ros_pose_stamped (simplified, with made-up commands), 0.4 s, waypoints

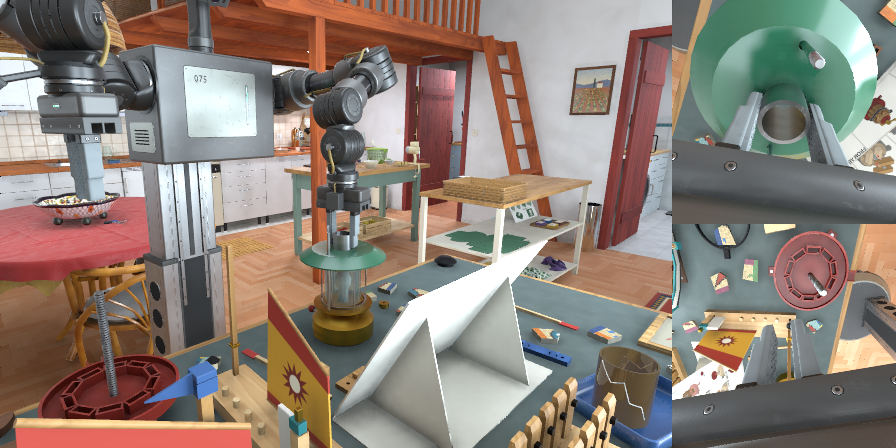R 478 -448 401, 0 0 -100, -99 -10 0, 15. L 511 45 228, 0 1 -100, 99 15 0, 43. Base. Camera 1078 -662 490, -62 75 -24, 77 64 0
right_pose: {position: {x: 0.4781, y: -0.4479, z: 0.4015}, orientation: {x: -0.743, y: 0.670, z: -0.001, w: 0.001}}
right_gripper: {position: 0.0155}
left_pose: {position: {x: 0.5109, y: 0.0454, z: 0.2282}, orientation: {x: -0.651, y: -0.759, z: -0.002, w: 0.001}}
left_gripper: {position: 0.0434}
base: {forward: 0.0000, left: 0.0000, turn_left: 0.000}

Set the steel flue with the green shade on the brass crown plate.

right_pose: {position: {x: 0.4786, y: -0.4479, z: 0.4015}, orientation: {x: -0.742, y: 0.670, z: -0.001, w: 0.001}}
left_pose: {position: {x: 0.5111, y: 0.0452, z: 0.2335}, orientation: {x: -0.650, y: -0.760, z: 0.000, w: 0.000}}
left_gripper: {position: 0.0335}
base: {forward: -0.0001, left: 0.0000, turn_left: 0.000}
